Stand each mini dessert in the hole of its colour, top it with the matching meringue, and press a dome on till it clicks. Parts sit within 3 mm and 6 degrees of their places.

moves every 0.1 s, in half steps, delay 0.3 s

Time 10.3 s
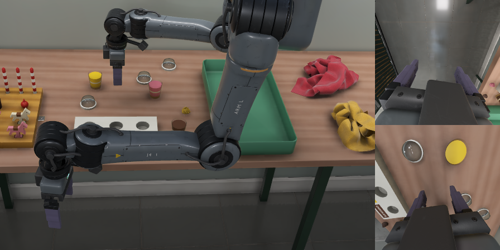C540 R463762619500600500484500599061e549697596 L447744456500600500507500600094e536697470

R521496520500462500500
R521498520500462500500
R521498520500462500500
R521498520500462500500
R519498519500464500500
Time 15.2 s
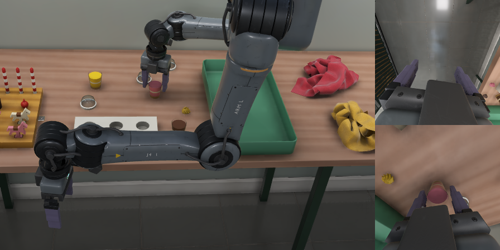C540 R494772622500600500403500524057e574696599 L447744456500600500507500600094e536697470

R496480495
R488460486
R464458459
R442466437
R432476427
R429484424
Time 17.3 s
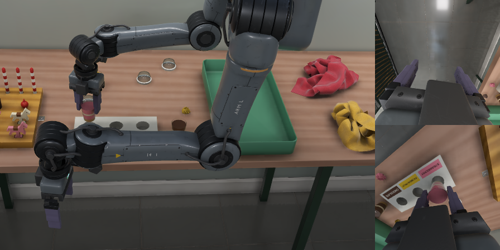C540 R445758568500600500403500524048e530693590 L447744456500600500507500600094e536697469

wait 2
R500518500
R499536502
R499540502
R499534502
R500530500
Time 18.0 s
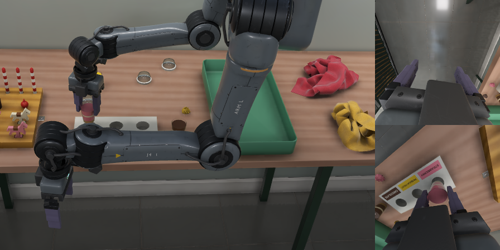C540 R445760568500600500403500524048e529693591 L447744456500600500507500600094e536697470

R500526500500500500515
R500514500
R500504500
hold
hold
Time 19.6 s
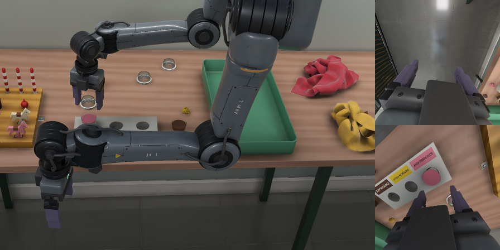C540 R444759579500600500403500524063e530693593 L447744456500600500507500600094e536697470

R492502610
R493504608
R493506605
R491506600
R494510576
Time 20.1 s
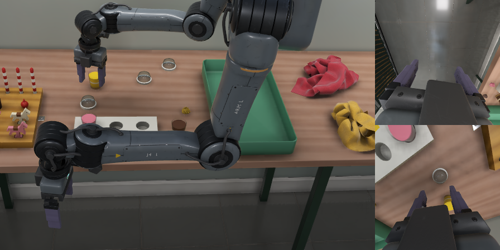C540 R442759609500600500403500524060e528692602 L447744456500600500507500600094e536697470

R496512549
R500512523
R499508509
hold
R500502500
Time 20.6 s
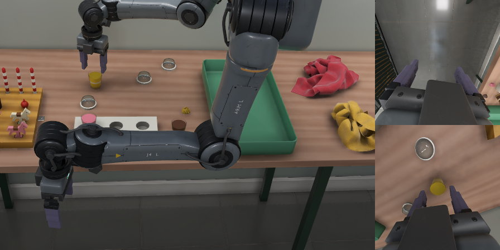C540 R440762630500600500403500524060e523688613 L447744456500600500507500600094e536697470

hold
hold
hold
R502512501
R503524502
R503530502
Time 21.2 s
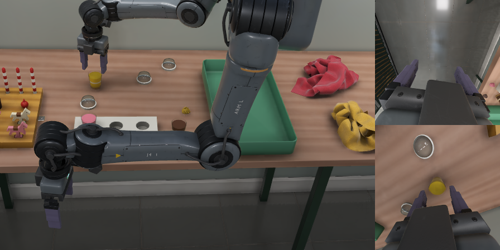C540 R441763630500600500403500524060e523688614 L447744456500600500507500600094e536697470

R500530500
R499528497
R498526499
R500516500
hold
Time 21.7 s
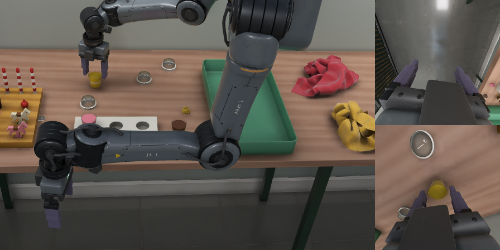C540 R441769630500600500403500524060e522687616 L447744456500600500507500600094e536697470

hold
R500500500500500500487
hold
hold
hold
hold
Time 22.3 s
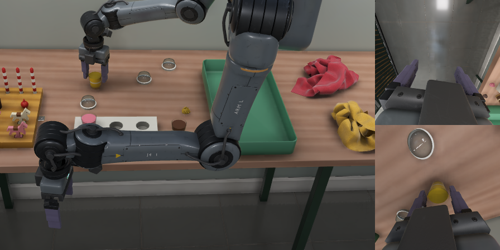C540 R441772630500600500403500524060e522686617 L447744456500600500507500600094e536697470

hold
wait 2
R501472498
R504446489
R515440460
R530446427
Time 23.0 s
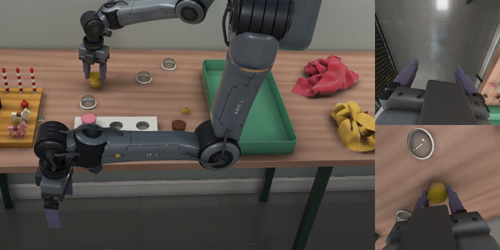C540 R441772630500600500403500524048e521686617 L447744456500600500507500600094e536697470

R540464407
R544482400
R546492397
R544494396
R542494395
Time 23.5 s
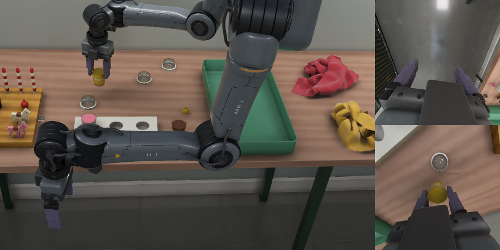C540 R448758614500600500403500525048e531693605 L447744455500600500507500600094e536697469

R541494396
R542498399
R542500404
R532504424
R521510450
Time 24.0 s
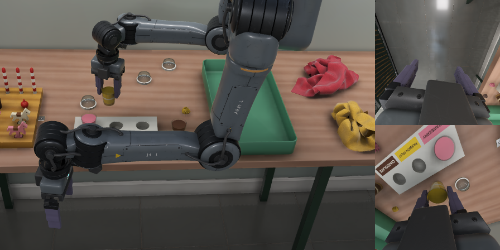C540 R460756585500600500403500525048e544697592 L447744456500600500507500600094e536697470

R510510476
R503508490
hold
hold
hold
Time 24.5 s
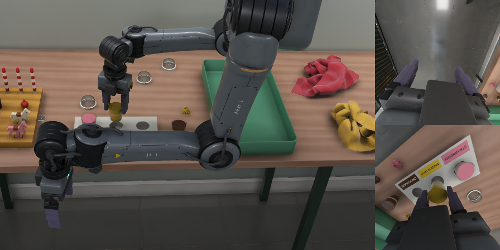C540 R466758570500600500403500524048e550698591 L447744456500600500507500600094e536697470

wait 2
R500520500
R500538500
R501540503
R499534502
R500530500
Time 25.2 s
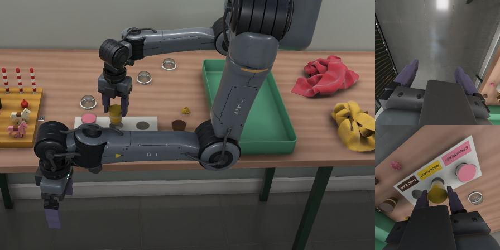C540 R466762570500600500403500524048e549698592 L447744455500600500507500600094e536697470

R500526500499500502515
R500514500
R500504500500500500500
R500500500
hold
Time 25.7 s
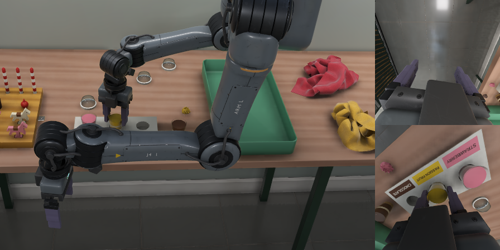C540 R466770570500600500403500524048e547697598 L447744456500600500507500600094e536697470

hold
hold
hold
R500474500
R509450501
R540448499
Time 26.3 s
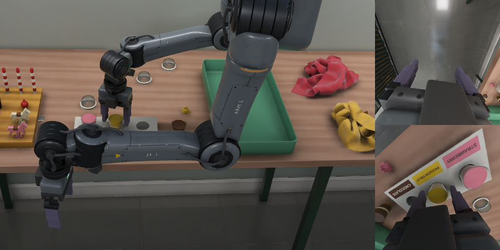C540 R466770570500600500403500524063e547697599 L447744456500600500507500600094e536697470

R578458498
R602476498
R608492499
R609502500
R609504500
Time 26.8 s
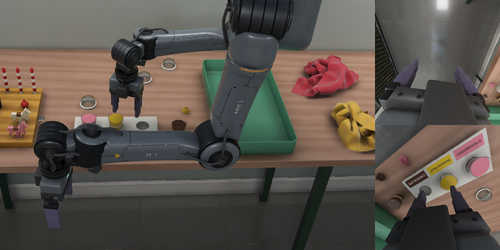C540 R478759570500600500403500524063e558698593 L447744456500600500507500600094e536697470

R607506501
R600508500
R577512500
R549514499
R524512498
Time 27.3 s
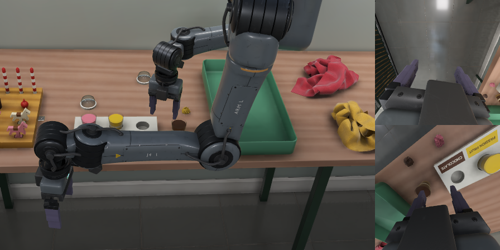C540 R504759570500600500403500524063e584693603 L447744456500600500507500600094e536697470

R508508498
R501506498
hold
R500500500
hold
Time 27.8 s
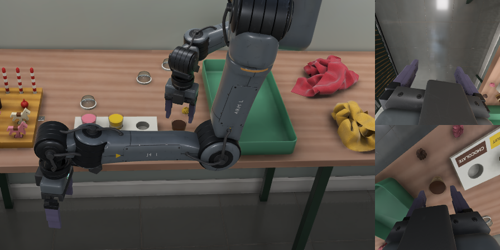C540 R517763570500600500403500524063e588688616 L447744456500600500507500600094e536697470

hold
R500512500
R500524500
R499530502
R500530500
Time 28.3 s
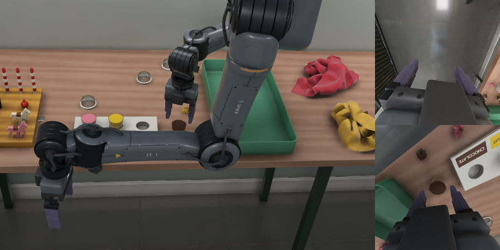C540 R517763570500600500403500524063e588689616 L447744456500600500507500600094e536697470

R500528500
R500526500
R500516500
hold
hold
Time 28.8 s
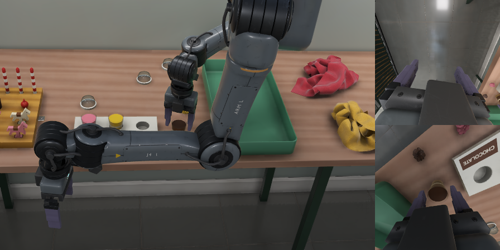C540 R517770570500600500403500524063e582689622 L447744456500600500507500600094e536697469

R500498500500500500484
hold
hold
hold
hold
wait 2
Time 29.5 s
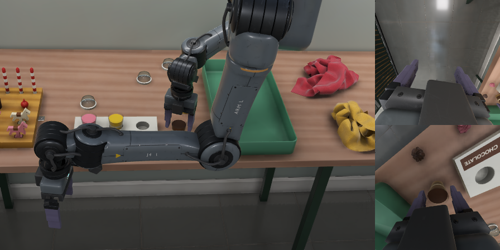C540 R517772570500600500403500524057e581689623 L447744456500600500507500600094e536697470

hold
R494474499
R484448500
R451442503
R420448508
R399460509
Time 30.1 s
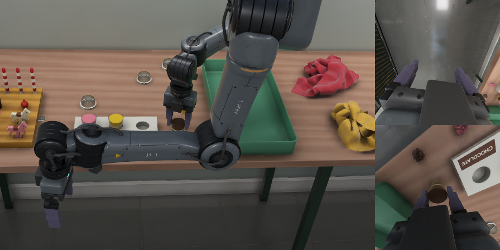C540 R516768570500600500403500524048e582689622 L447744456500600500507500600094e536697470

R399474509
R416488508
R441498504
R470504503
R489506503
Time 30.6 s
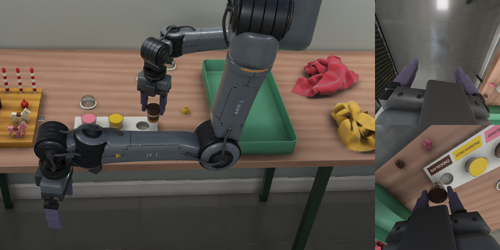C540 R493757572500600499403500524048e578695594 L447744455500600500507500600094e536697469

hold
hold
hold
hold
hold
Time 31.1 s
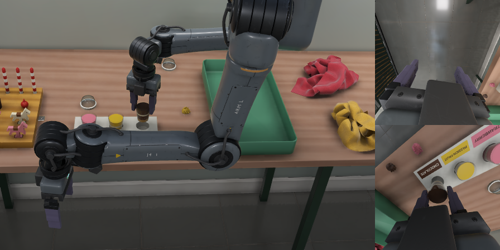C540 R488758573500600500403500524048e570697593 L447744456500600500507500600094e536697469

R499520497
R499538497
R499540502
R499534502
R500530500
R500526500500500500515
R500516500
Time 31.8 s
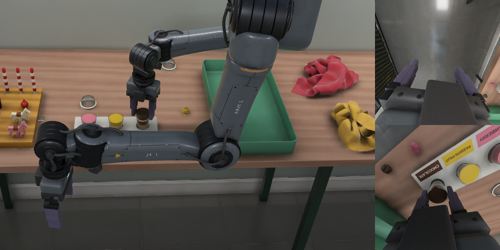C540 R487764572500600500403500524048e568697599 L447744456500600500507500600094e536697470

hold
hold
hold
hold
hold
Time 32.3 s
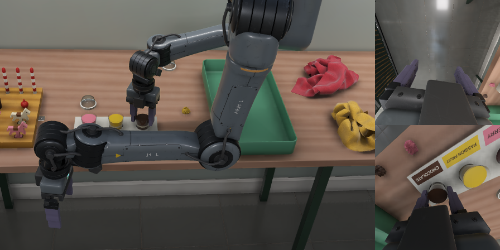C540 R487770573500600500403500525048e566697604 L447744456500600500507500600094e536697470

hold
R499476497
R503454495
R526448476
R554456458500500500476
R570474442
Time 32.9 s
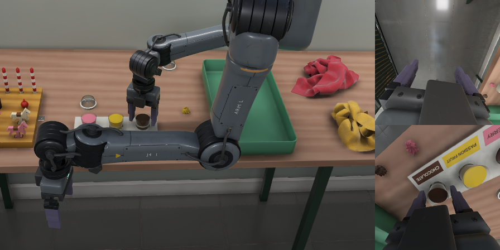C540 R487768573500600500403500524063e567697603 L447744456500600500507500600094e536697470

R575494438
R576506436
R575516438
R566534441
R553550455
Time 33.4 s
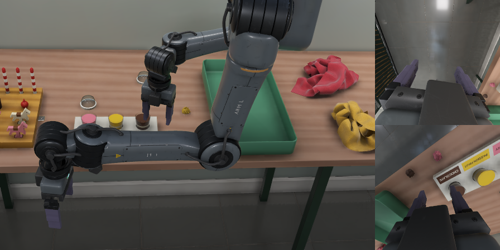C540 R499759562500600500403500524062e577695602 L447744455500600500507500600094e536697470

R532550475
R512540491
R502524497
R500512500
hold
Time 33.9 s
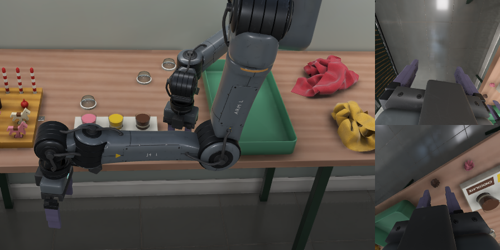C540 R517768548500600501403500524039e569694616 L447744456500600500507500600094e536697469

hold
R498500499
hold
hold
hold
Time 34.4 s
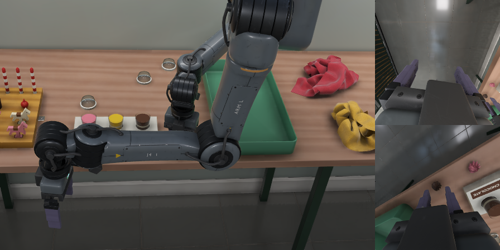C540 R518772547500600500403500524039e567694617 L447744456500600500507500600094e536697470

R502516497
R504530493
R502536497
R500532500
R500520500
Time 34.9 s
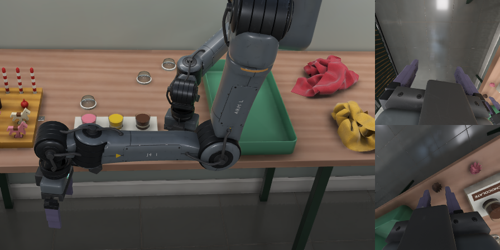C540 R518773547500600500403500524039e566694617 L447744456500600500507500600094e536697470

hold
hold
R498500499500500500487
hold
hold
hold
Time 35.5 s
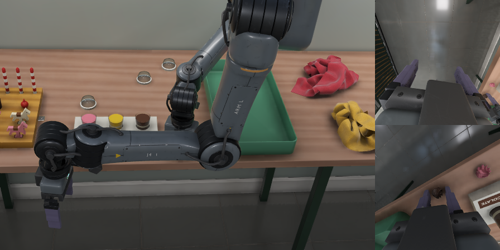C540 R518780546500600500403500524039e561694618 L447744456500600500507500600094e536697469

hold
hold
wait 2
R499478502
R494454506
R476442521
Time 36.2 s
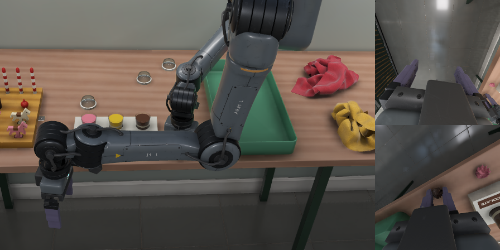C540 R518780546500600500403500524026e561694617 L447744456500600500507500600094e536697470

R455440536
R440446550
R435456557
R432462559
R431466561
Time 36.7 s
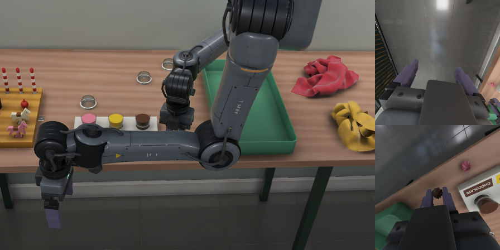C540 R512768550500600500403500524026e570694614 L447744456500600500507500600094e536697470

R432474559
R438482553
R451498538
R470512522
R487512511
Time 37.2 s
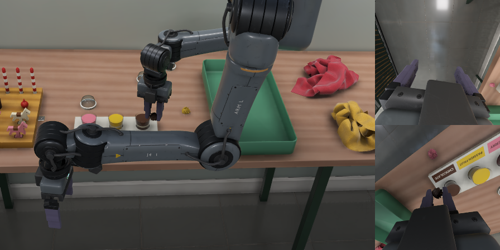C540 R495758567500600500403500524026e574696595 L447744456500600500507500600094e536697470

R498508503
hold
hold
hold
hold
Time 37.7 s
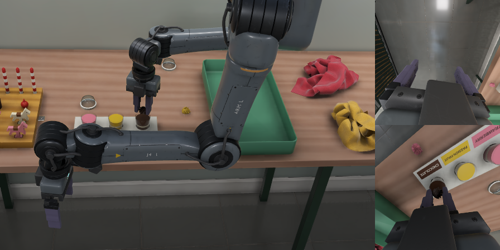C540 R487759573500600500403500524026e569697594 L447744456500600500507500600094e536697470

hold
R498514499
R498526499
R500524500
R501518498500500500513
R501510498
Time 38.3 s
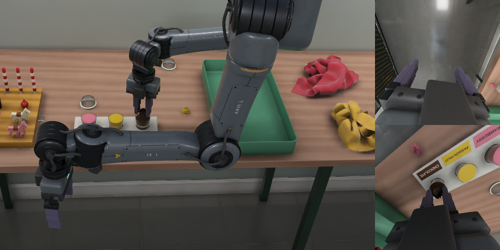C540 R487762572500600500403500524026e569697595 L447744455500600500507500600094e536697470

hold
hold
hold
hold
hold
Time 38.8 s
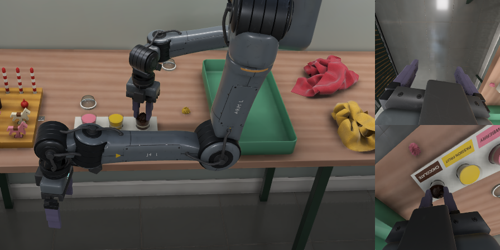C540 R487765572500600500403500524030e567697600 L447744456500600500507500600094e536697470

hold
R505478503
R513458510
R540462531
R566480556500500500500
R580500569
R581512567
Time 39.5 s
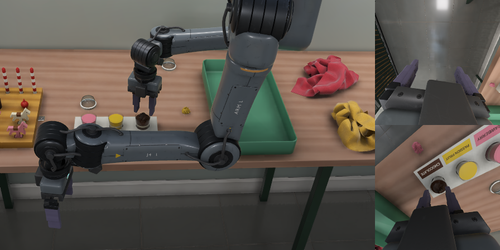C540 R489759574500600500403500524039e570697595 L447744455500600500507500600094e536697470

R581518567
R579522566
R574534563
R563544554
R542544535
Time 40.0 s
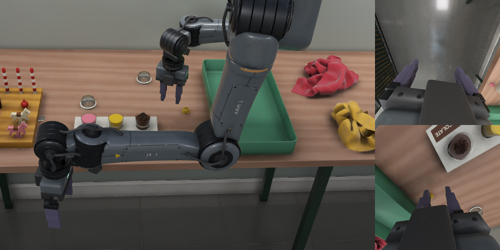C540 R509760590500600500403500524039e591691597 L447744456500600500507500600094e536697470

R521538515
R507526504
R502514501
hold
hold
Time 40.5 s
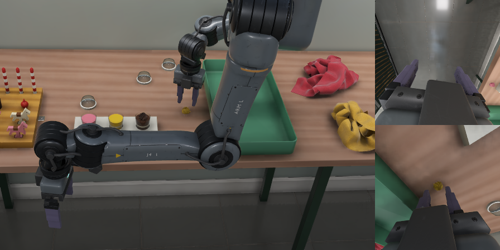C540 R523771602500600500403500524039e601681618 L447744456500600500507500600094e536697470

hold
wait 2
R497516501
R496530500e488502512
R497534501e488504512
R500532500
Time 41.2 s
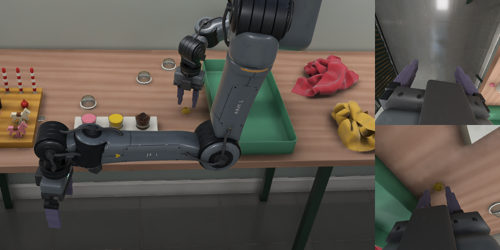C540 R523772602500600500403500524039e600681620 L447744456500600500507500600094e536697470

R500520500
hold
hold
R502500501500500500487
hold
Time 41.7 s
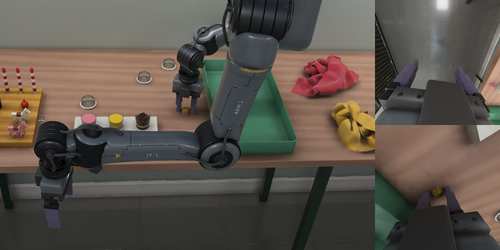C540 R522780602500600500403500524039e597682623 L447744456500600500507500600094e536697470

R500500500
hold
hold
hold
R498474499
R495448497
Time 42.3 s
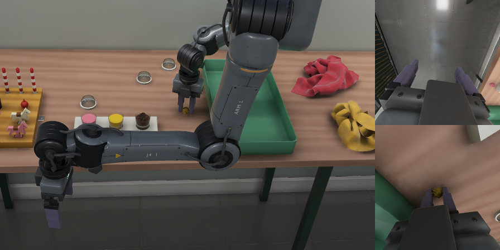C540 R523780602500600500403500524027e597682623 L447744456500600500507500600094e536697470

R478432487
R454426475
R432436462
R418454453500500500500
R411470451
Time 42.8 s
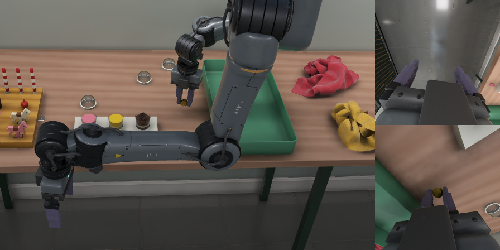C540 R519768600500600500403500524027e599683617 L447744456500600500507500600094e536697470

R408476452
R407478449
R408478447
R409480450
R409482450
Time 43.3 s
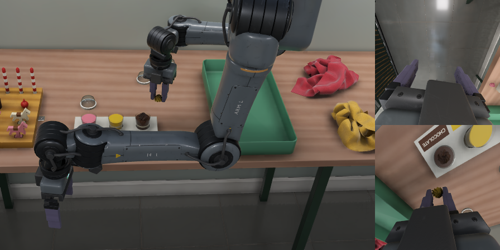C540 R496758587500600500403500524027e581694590 L447744456500600500507500600094e536697469

R412494452
R420508454
R446522470
R473528486
R493524496
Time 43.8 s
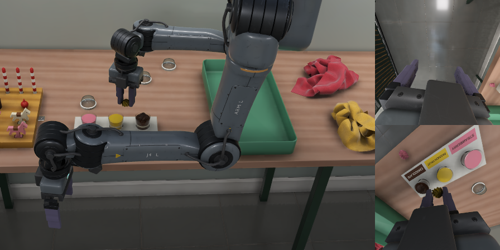C540 R472754573500600500403500524027e557698586 L447744455500600500507500600094e536697469

R498514499
hold
hold
hold
hold
